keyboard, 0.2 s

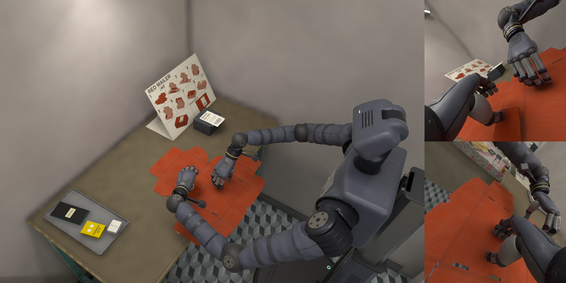R 85 1182 853, 0 100 0, -64 0 -77, 43, tips 15 18 124, 21 76 125, 4 76 125, -12 77 122, -27 78 109. L -58 1149 844, 14 82 56, -20 57 -80, 46, tips 15 -16 124, 21 -78 126, 4 -78 125, -12 -78 122, -27 -81 109. Base. Camera 2019, 2 73 69, 100 -2 0

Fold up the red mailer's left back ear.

R> x3 L> a5 r32 s19 x1
